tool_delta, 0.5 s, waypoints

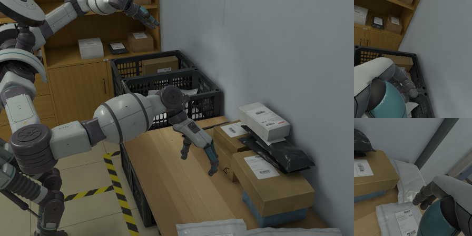R 67 797 1037, 0 100 0, 77 0 -63, 107, tips 21 -5 153, 29 121 155, 6 122 154. L -122 559 1916, 81 59 1, 26 -33 -91, 45, tips 20 -25 152, 31 -91 155, 6 -90 155. Camera 1823, -1 51 86, 100 1 0

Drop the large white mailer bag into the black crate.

R500500501500500500501t500499500i500500500m500500500 L488501485500499500499t500501500i498501500m500500500
